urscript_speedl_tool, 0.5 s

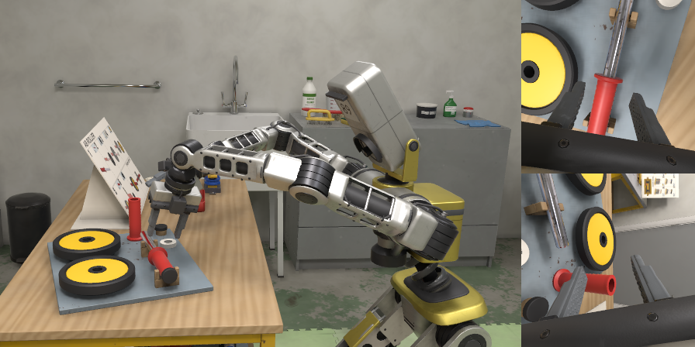R -271 465 1521, -76 42 -49, -36 -91 -22, 56. L -217 499 1322, -29 94 16, 90 22 37, 56. Base. Camera 618, 1 26 97, 100 -2 0

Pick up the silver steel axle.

speedl(in_tool([0.000, 0.000, 0.000, 0.00, 0.00, 0.00]), a=5) # right
rq_move(126) # right
speedl(in_tool([-0.029, 0.003, 0.107, 0.00, 0.00, 0.00]), a=5) # left
rq_move(126) # left
set_base([0.000, 0.000, 0.000])
